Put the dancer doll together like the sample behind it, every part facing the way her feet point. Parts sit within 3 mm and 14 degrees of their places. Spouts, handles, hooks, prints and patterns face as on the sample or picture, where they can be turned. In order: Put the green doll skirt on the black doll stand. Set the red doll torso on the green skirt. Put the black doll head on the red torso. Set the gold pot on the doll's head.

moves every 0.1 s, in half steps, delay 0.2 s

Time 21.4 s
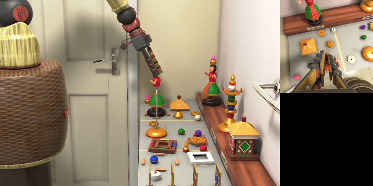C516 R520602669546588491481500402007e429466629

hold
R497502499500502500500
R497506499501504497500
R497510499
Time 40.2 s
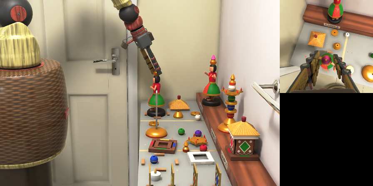C516 R520599669542590512527500404038e433456625

R491430496
R480412492
R472410490
R469424489
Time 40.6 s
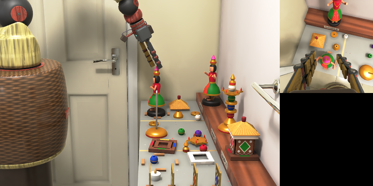C516 R519589669542590513527501404057e431451623

R476446493
R486470496
hold
R499496498
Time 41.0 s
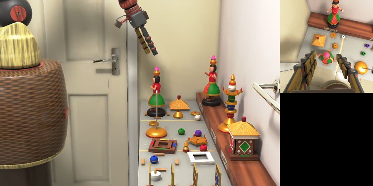C516 R514576667543590513527501404057e422441618

hold
hold
hold
R496496497
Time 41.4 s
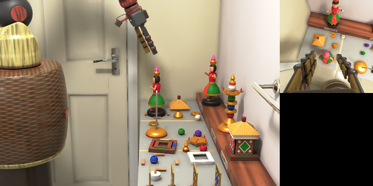C516 R514576667542590512527500404057e421440618

R496496497
hold
hold
hold
